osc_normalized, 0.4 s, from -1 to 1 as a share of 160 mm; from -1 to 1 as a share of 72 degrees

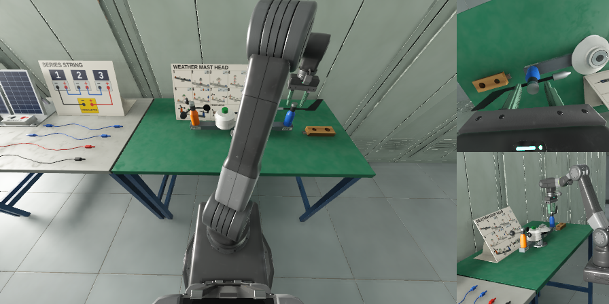R 535 -309 193, 0 0 -100, 22 98 0, 47. Base. Head 0 50. Camera -91 -1 588, 64 0 -77, 0 -100 0

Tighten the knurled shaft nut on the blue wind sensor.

[0.002, -0.006, 0.012, 0.000, 0.000, 0.000, -0.09, 0.000, 0.000, 0.000, 0.000, 0.000]
